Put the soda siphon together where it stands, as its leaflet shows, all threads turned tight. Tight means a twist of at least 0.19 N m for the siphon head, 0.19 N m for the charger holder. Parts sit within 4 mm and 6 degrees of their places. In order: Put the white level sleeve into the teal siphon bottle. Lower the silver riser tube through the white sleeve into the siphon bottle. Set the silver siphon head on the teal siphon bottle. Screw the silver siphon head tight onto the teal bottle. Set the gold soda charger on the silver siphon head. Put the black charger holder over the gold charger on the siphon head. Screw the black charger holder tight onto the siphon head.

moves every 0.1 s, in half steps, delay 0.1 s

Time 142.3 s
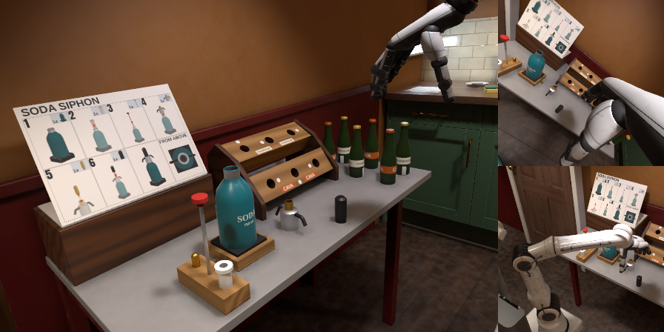C519 R588533460500600500427500569136t521485675i530648677m506649678r482650673l460647646e616479338

hold
B504502500
B514507500
R497500501 B528513500
B540519500
B548523501
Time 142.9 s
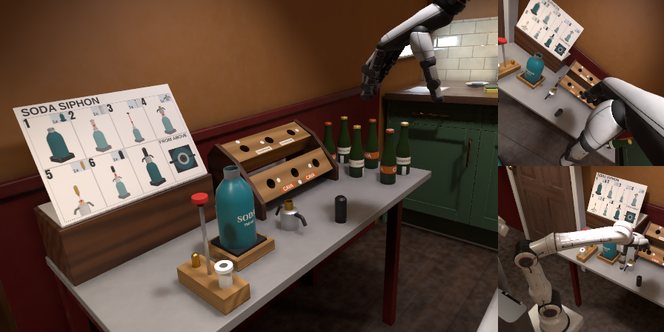C519 R578533463500600500428500569136t521484675i530648677m506649678r482650673l460647646e605479341

B552525501
B552525500
B548523500
B539519500
B529513500
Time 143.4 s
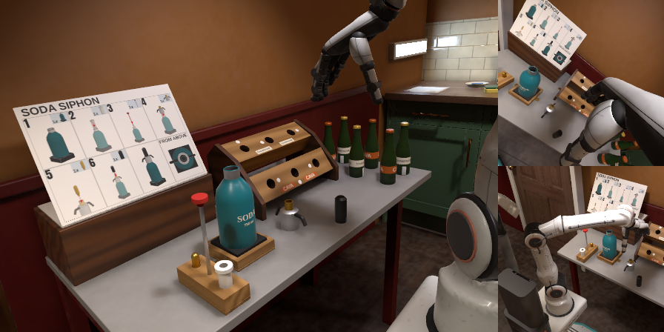C519 R549533473500600500427500569136t521484675i530648677m506649678r482650673l460647646e578479351

B515507500
hold
hold
hold
hold
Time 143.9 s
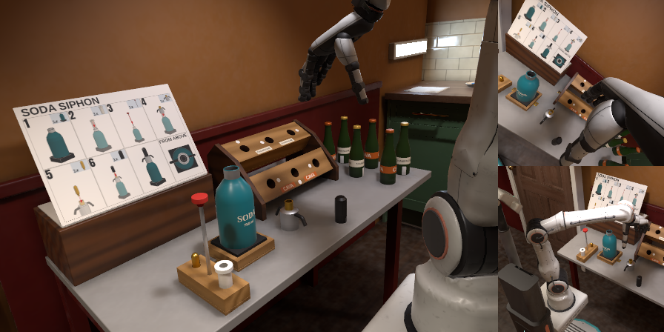C519 R546533474500600500427500569136t521484675i530648677m506649678r482650673l460647646e574479352

hold
hold
hold
hold
Ri501500500m501500500r500485502l500497502
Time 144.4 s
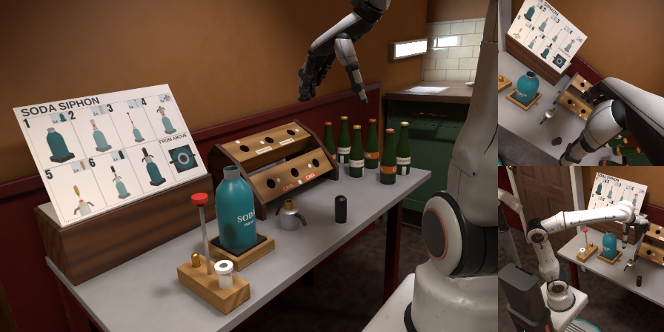C519 R546533474500600500427500569136t521484675i530648677m506649678r482650673l460647646e574479352

Ri503500500m502500500r501441491l502469509
Ri503500500m503500500r502417458l509424494
Rr503432425l510415454
Rr502471436l506448436
Rl501487452
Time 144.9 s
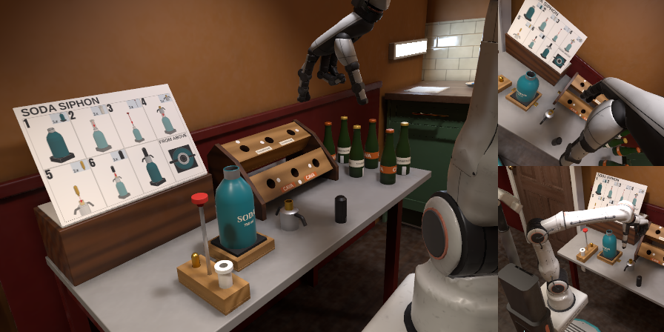C519 R546533474500600500427500569136t521484675i533648677m509649678r485557603l470553607e574479352

Rl500502483
Ri501498501r501500497l501502492
R497492498498502499500t500506501i501491501m500494500
R494480494497504498500t500511502i500486501m500488500r500500499
R475482479489514491500t500511501i500489500m500488500
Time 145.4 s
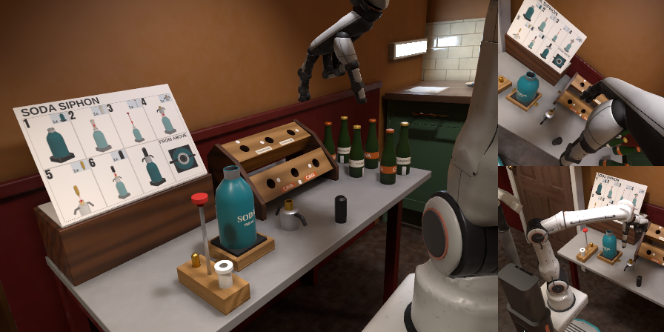C519 R545531473501600499429502570129t521491677i534638679m509643678r486557594l470555585e574479352

R450496463478528483500t500512500i500490500m500488500
R430512445471538482500t500510500i500489500m500488500
R421522434473546487500t500511500i500489500m500488500
R418528428480550494500t500511500i500490500m500488500
R417530422488552500500t500510500i500489500m500488500
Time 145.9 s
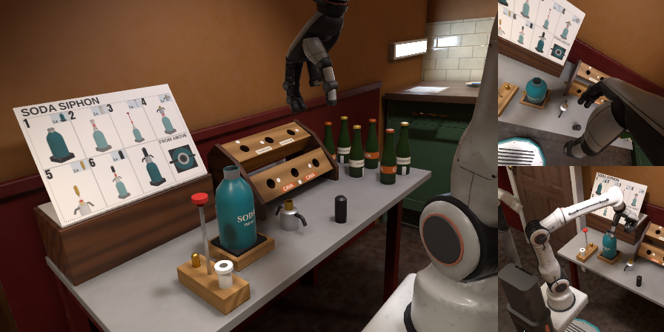C519 R528534457508596475460526588092t522509677i534621678m509623678r486557594l470555585e578479351

R421528423495550504500t500510500i500489500m500488500
R427526424502548508500t500510500i500489500m500488500
R433524430507546507500t500510500i500488500m500488500
R436522433510544507500t500510500i500494500m500495500
R435522434511542505500t500510500i500495500m500495500
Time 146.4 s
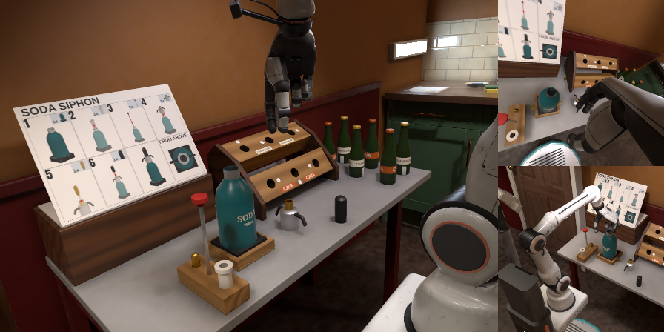C519 R507542437493597479501522598058t522524677i534603678m509605678r486557594l470555585e590481346

R437522435512542503500t500505499i500495499m500496499r500500499l500500499
R435524434512542503500t500500499i500498500m500497500r500500501l501500500
R432526432512544503500t500502500i500499500r500500501l501500500
R430526431512544500500t501515498i499494499m500494499r500501498l500500498
R429530430511544498500t500500501i500501500m500499500r500501500l499500500
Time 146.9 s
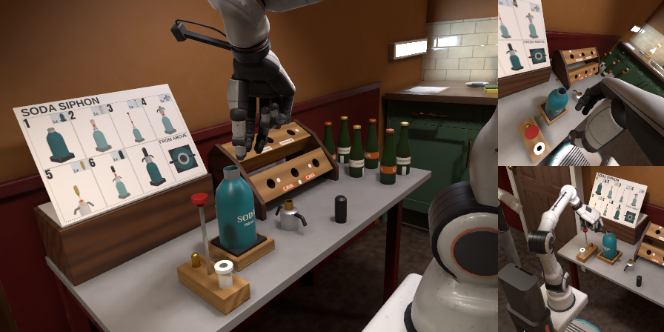C519 R489548420486599498540508591044t522534676i533599678m509600678r486557593l470556584e589479358

R430536431509544497500t499498500m500501500r500500501l500500501
R443540444507536497500t499494501l501500501
R462540463504524498500l501500500
R480534483498514499500
R494526494
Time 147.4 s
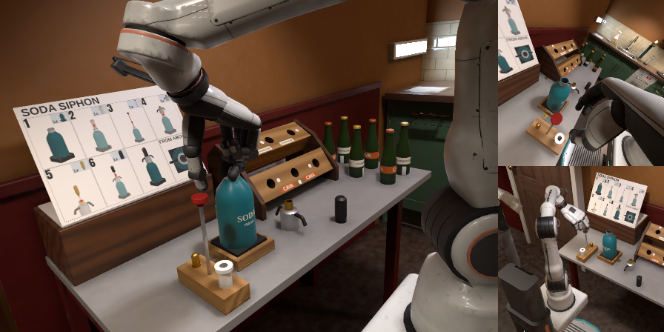C519 R476557408490599511564499577048t521531677i534601678m509601678r486557594l470555585e568478363

R502512501
hold
R502498501
R502500501500500500500
hold
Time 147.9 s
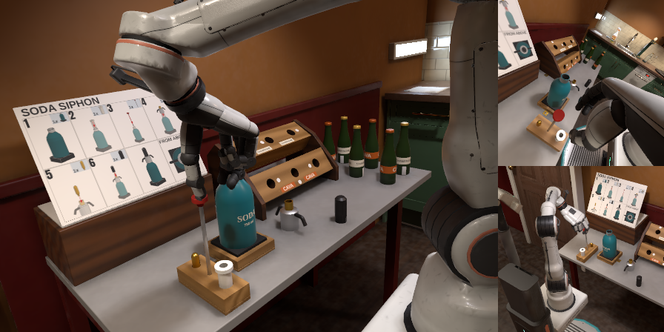C519 R476559408489599509564500576048t521531677i534601678m509601678r486557594l470555585e567478363

hold
R500512500
R500530500
R501556498
R503580499
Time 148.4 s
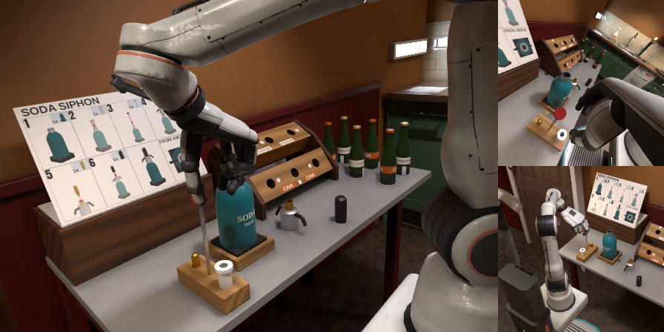C519 R476566408490599509564500576048t521531677i534601678m509601678r486557594l470555585e565479363

R502594501
R502594501
R503580499
R503564499
R502542501
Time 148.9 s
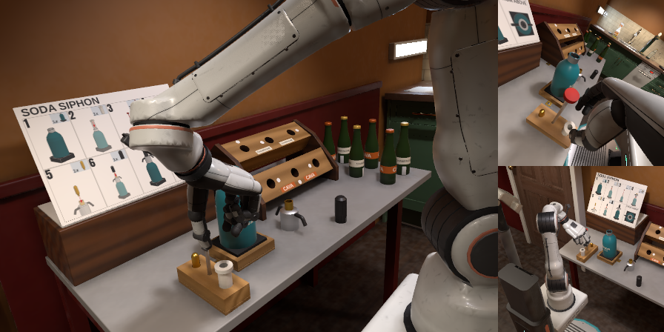C519 R476589408490599509564499576048t521531677i534601678m509601678r486557594l470555585e557480364

R503526502
R502508501
hold
R503498499
hold
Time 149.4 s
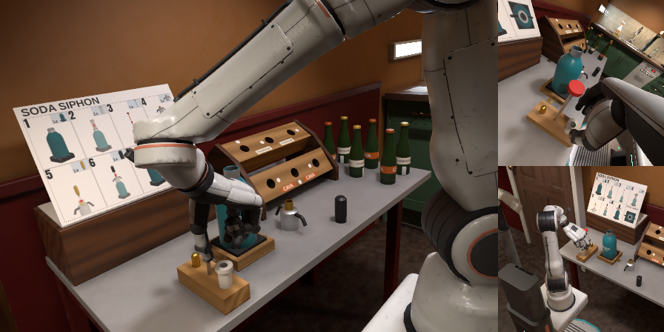C519 R476592408490599509564500576048t521531677i534601678m509601678r486557594l470555585e556480364

hold
hold
hold
hold
hold
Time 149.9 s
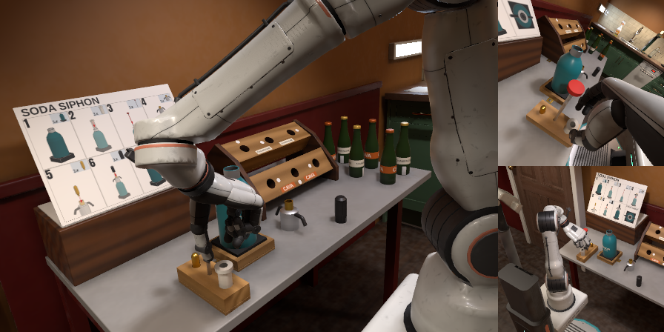C519 R476592408490599509564500576048t521531677i534601678m509601678r486557594l470555585e556480364

R501510503
R501524503t500504500i500497500m500498500
R502540501t500506500i500495500m500496500
R502546501i500495500m500496500
R502536501t500505500i500495500m500496500
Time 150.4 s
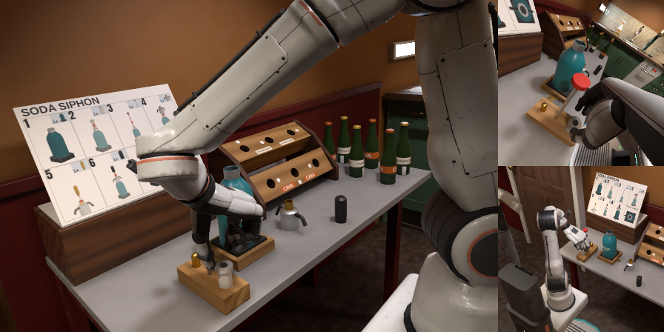C519 R476600408490599509564500576039t521537677i534597678m509597678r486557594l470555585e551481365

R502522501499500502500t500504500i500495500m500496500
Rt500504500i500494500m500496500
Rt500504500i500494500m500496500
Rt500499500i500500499m500495500
Rt500504499i500498499m500499500r500500499
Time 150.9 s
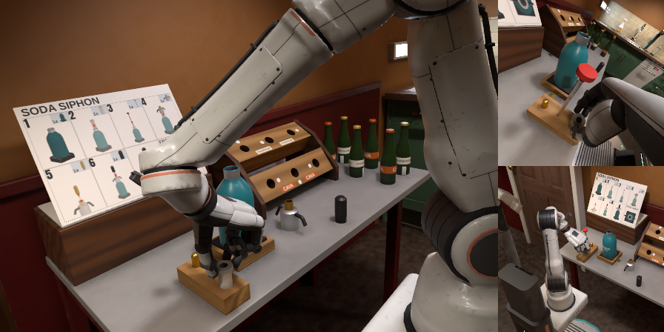C519 R476603408489599509564500576032t521539677i534591678m509592678r486557594l470555585e550481365

Rt501510498i499496499m500499499r500501496l500501497
Rt501513497i499494499m500498498r500500496l501500496
Rt501509498i499495499r500500496l501501496
Rt501509498i499493499m500495499r500500496l501501496
Rr500500496
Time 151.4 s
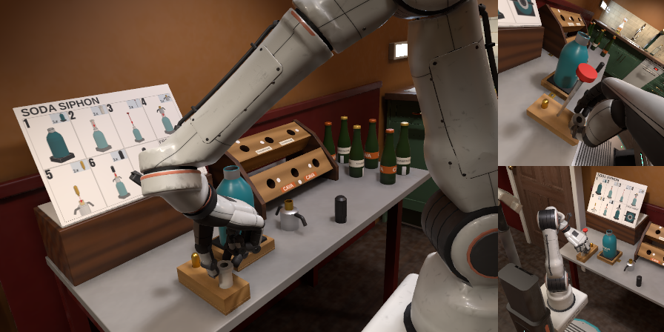C519 R476603408489599509565500576030t521541677i534591678m509593678r486557589l470557580e550481365

Ri499493498r500501496l500501497
Rt501510498m500496498r500501496l500501497
R504498500r500501496l500501497
Rt501511497r499501496l500501497
Rr499501497l500501497
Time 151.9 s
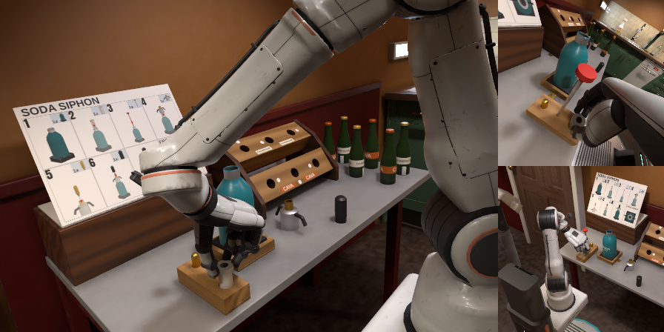C519 R476603408489599509564500576030t521540677i534590678m509592678r486558582l469558575e550481365

Rt502512497r499502498
Rr500502498
R502492501i499493498m500495498
R502478501r500501499
R503456499t502512497
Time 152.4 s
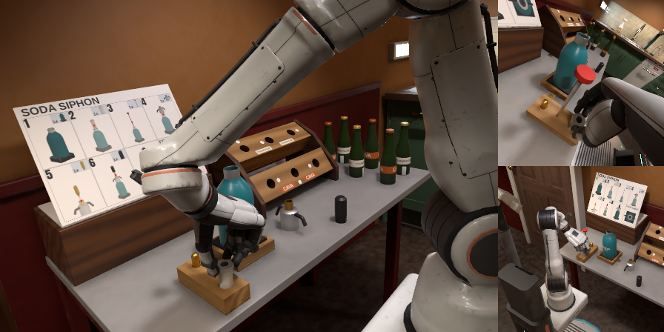C519 R476601408489599509565500576030t521541677i534591678m509592677r486560580l469559572e551481365

R501434498t502513497
R501410498
R501388498500498500500
R501372498500494500500
R502368501501488498500
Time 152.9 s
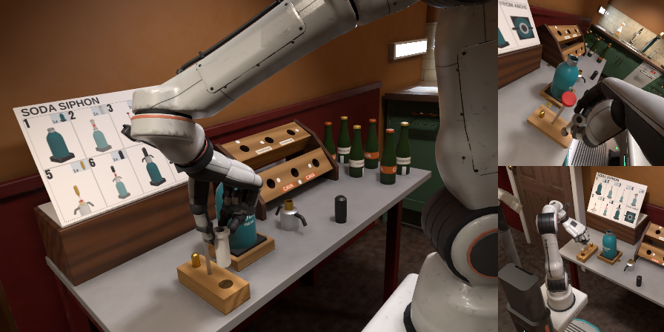C519 R476575407488599509563501578029t521541677i534591678m509592677r486561580l469559572e564479364

R502370508501478498500
R504370517500468500500
R506372528500452500500
R507380540500432500500
R508404550500422500500
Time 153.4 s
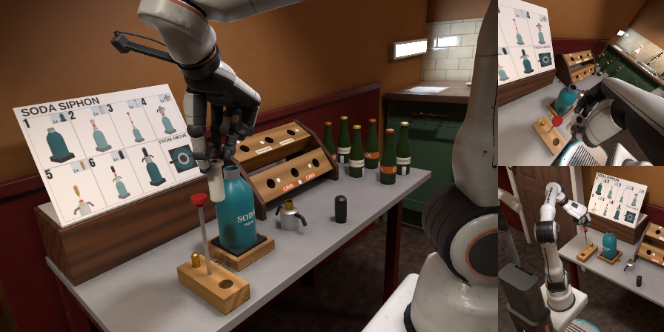C519 R477541413487599503528501596029t521541677i534591678m509592677r486561580l469559572e583479361

R507432552502422501500
R506454549503426502500
R507470545502430504500
R505482544502436504500
R504492541502442504500
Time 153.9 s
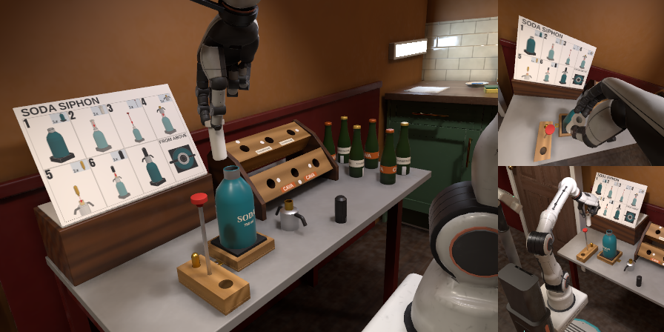C519 R478530424489599493461502592029t521541677i534591678m509592677r486561580l469559572e593481352

R504496538502448504500
R504500538501450503500
R504502538501450503500
R504506538500450504500
R502508537500450504500
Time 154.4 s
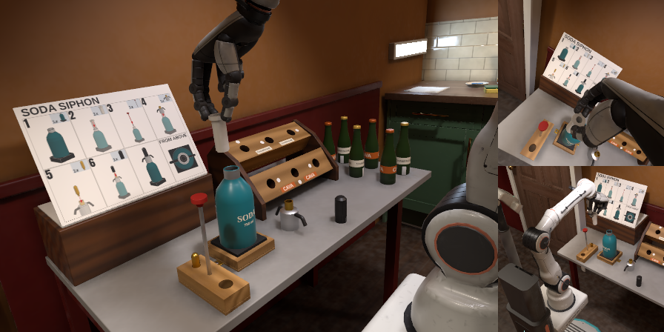C519 R479530434492599489422501563029t521541677i534591678m509592677r486561580l469559572e585480351

R502510537501448503500
R504514538499446502500
R504518541499442502500
R504522545500436500500
R504524545500434500500
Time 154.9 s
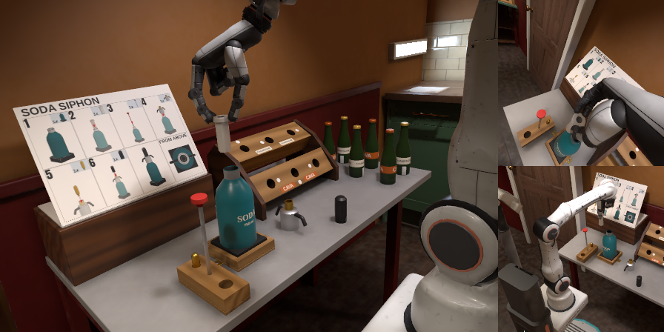C519 R480533444498599487401500514029t521541677i534591678m509592677r486561580l469559572e571478367

R505528548498430499500
R505530548498430499500
R504534541498440499500
R503532528498456499500
R503528514498476499500
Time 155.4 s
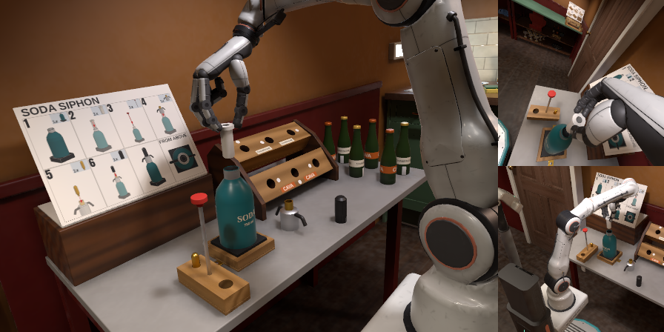C519 R481541456505599488409500459029t521541677i534591678m509592677r486561580l469559572e557485392

R502520504498490499500
R503510499
R501502498
hold
hold
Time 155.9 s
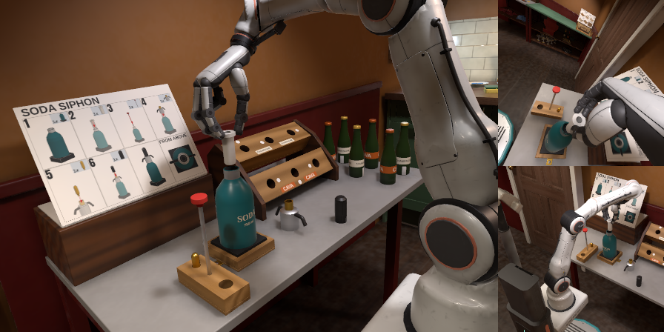C519 R481545456506599487411500455029t521541677i534591678m509592677r486561580l469559572e556486395

hold
hold
R502498497
hold
Rt503513497i499492498m500496499
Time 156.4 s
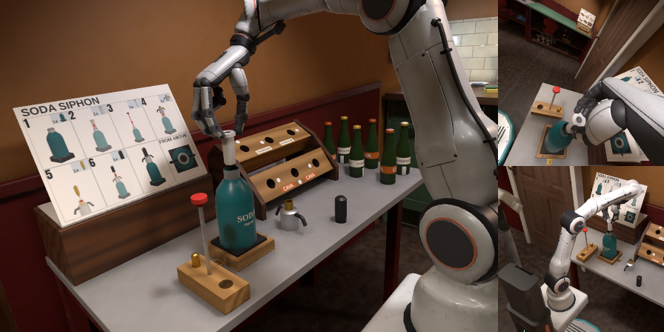C519 R481545456506599487411500455029t521541677i534591678m509592677r486561580l469559572e556486394

hold
hold
hold
hold
hold
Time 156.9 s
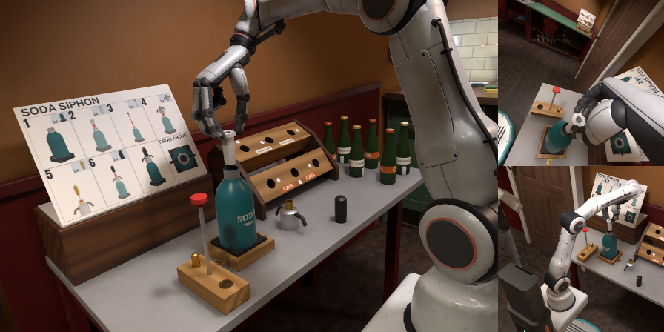C519 R481545456506599487411500455030t522541677i534591678m509592678r486561580l469559572e556486394

hold
hold
hold
R503502495498500499500
R504506493497500501500
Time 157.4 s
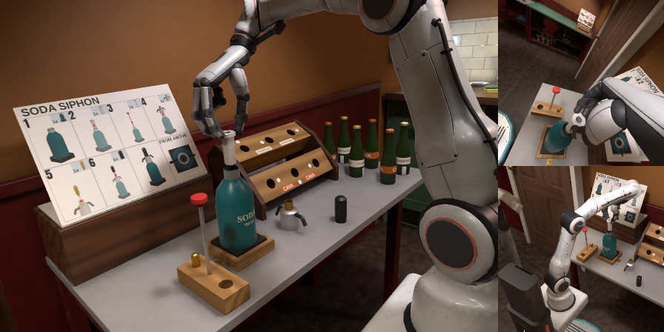C519 R481545456507599487411500455030t522541677i534591678m509592678r486561580l469559572e556486394

R503506495497500501500
R504504498
hold
hold
R501498498
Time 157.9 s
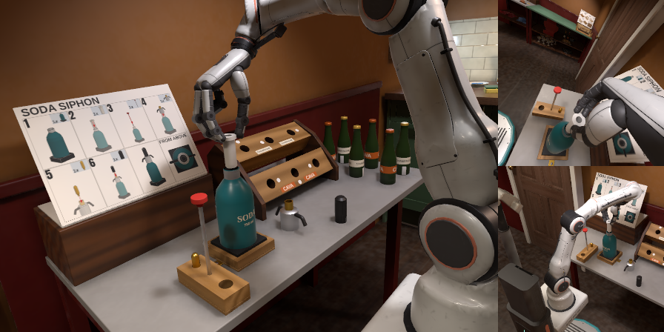C519 R482546455506599485411499455030t522541677i534591678m509592678r486561580l469559572e556486394

hold
hold
R503502499
R501506498
R501508498
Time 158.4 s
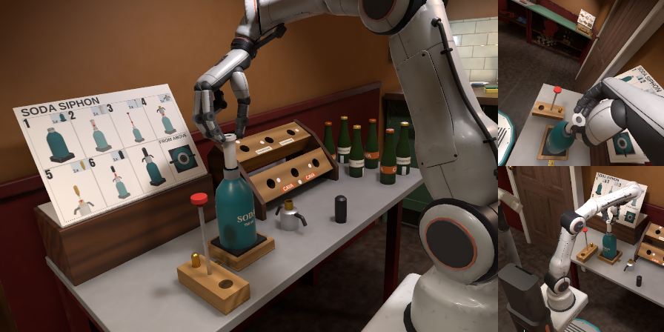C519 R481547455506599485411499455030t522541677i534591678m509592678r486561580l469559572e556486394

R501506498
R503506499
R503506499t501512497
hold
hold
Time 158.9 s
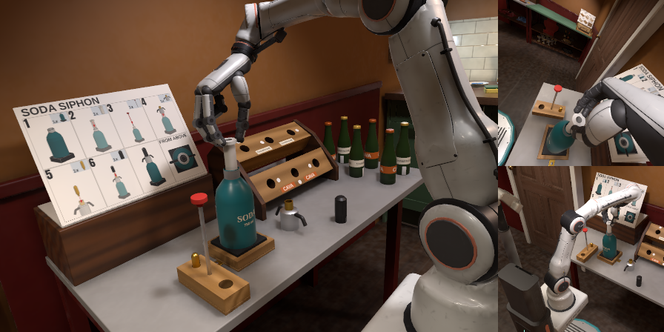C519 R481549455507599485411499455030t522541677i534591678m509592678r486561580l469559572e556486395

hold
R502510497
R502524497
R501538498
R503546499
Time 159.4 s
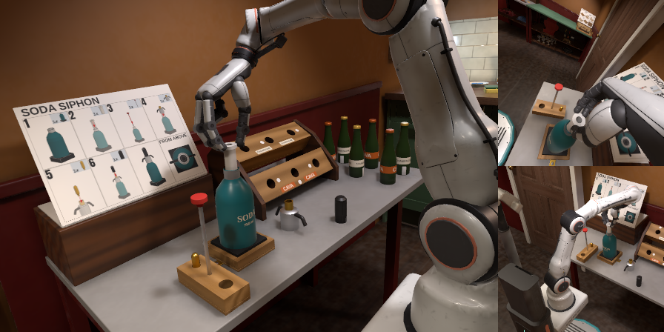C519 R481554455507599485411499455029t522541677i534591678m509592678r486561580l469559572e556486395

R503548499
R503544499t501509498i499493498m500497499
R503530499t500503500i500498500m500499500
R501516498t500499500i500501500m500501500
Rt500499500i500502500m500501500
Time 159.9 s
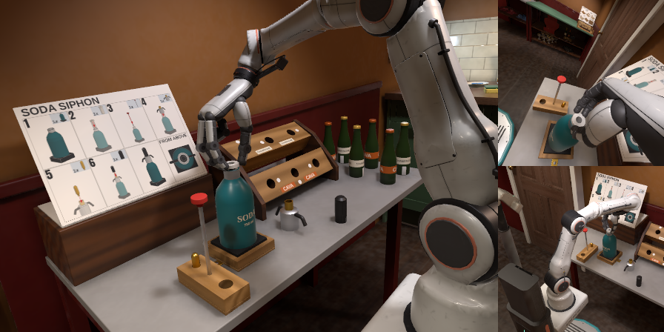C519 R482564455506599485411499455032t521539677i534591679m509593678r486561580l469559572e555486396

R502500497t500499500i500502500m500502500
Rt500498500i500502500m500503500
Rt500495500i500507500m500506500r500499502l500499502
Rt500493500i499508500m500506500r500496504
Rr500498508l501497507
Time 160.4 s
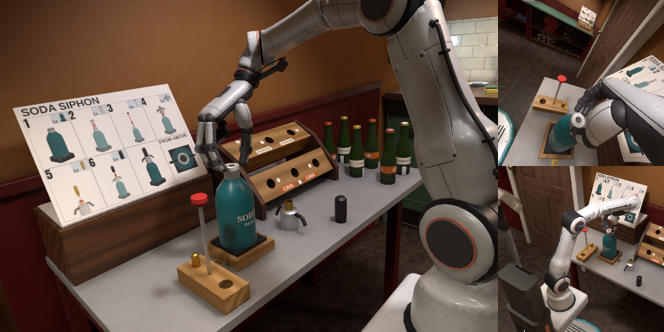C519 R482564455506599485411499455044t521534677i534599678m509599678r486559582l469558574e555486395

Rr500499506l501499505
R503496499r500500504l501499503
R503484499r500500503l500500502
R501470498t500502500i500498500r500499506l501499506
R500460493t501506499i500497499m500498499r500500504l501499504
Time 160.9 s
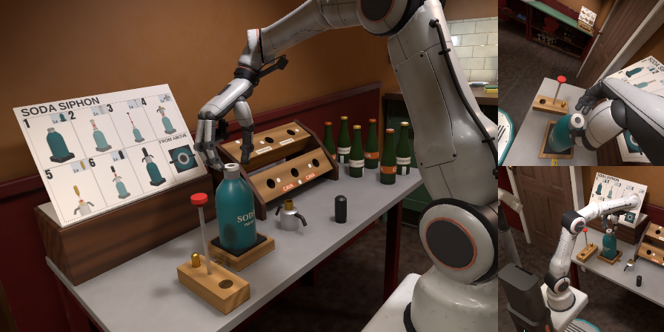C519 R482561455506599485411499455048t521532677i533601678m509601678r486557591l469556581e556486395

R496456483502496501500t500502500i500498500m500498500r500500503l501500503
R484460454505490503500l500500501
R472470425507484504500
R467480404509480504500
R462486397511478505500
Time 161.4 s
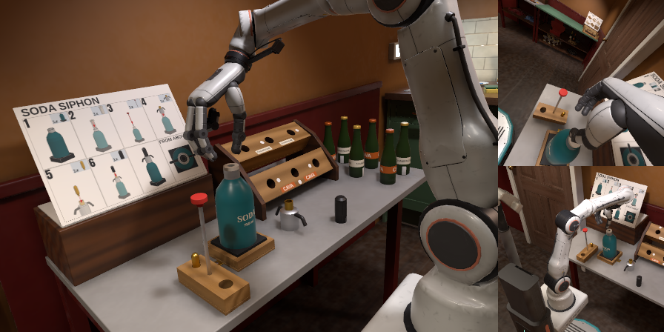C519 R476553441505600492416500445044t521534677i533599678m509599678r486557594l470555584e558483385

R463492395510478507500
R464496401507480507500
R472506418505482508500
R480516439503486507500
R490522467
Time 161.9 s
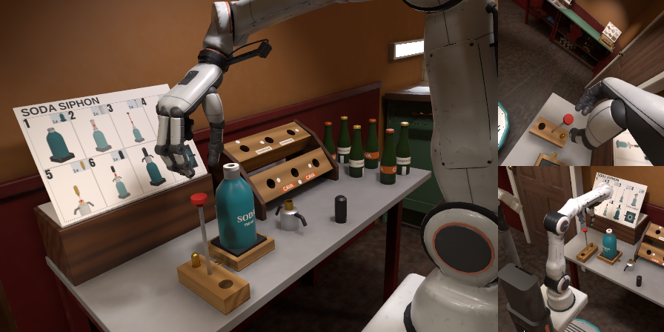C519 R467554418501600500427501431044t521534677i533599678m509599678r486557594l470555584e562480374

R498520489501498503500
R501512498
hold
R502498501
hold
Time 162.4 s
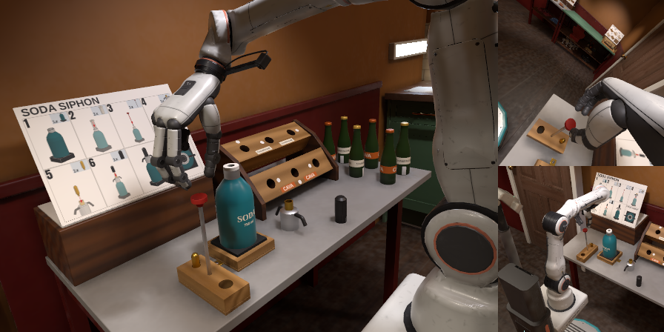C519 R466557416500600501428500431044t521534677i533599678m509599678r486557594l470555584e562479373

hold
hold
hold
R502500501
hold
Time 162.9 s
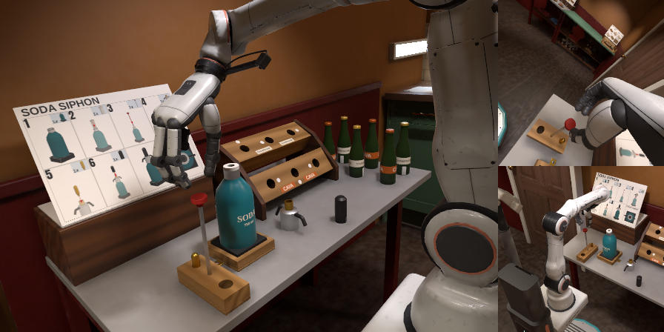C519 R466557417500600500428500431044t521534677i533599678m509599678r486557594l470555584e562480373

hold
hold
hold
hold
hold
